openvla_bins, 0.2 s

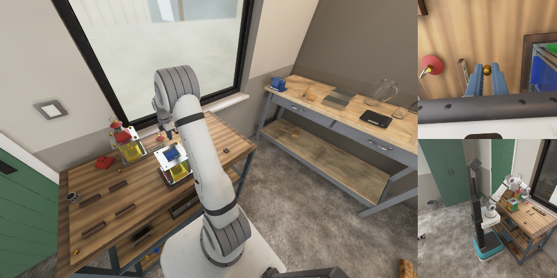R -236 -13 837, -1 71 71, 59 57 -57, 13. Base. Camera 707, 0 -72 -70

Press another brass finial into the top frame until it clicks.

124 130 84 128 128 128 0 128 128 128
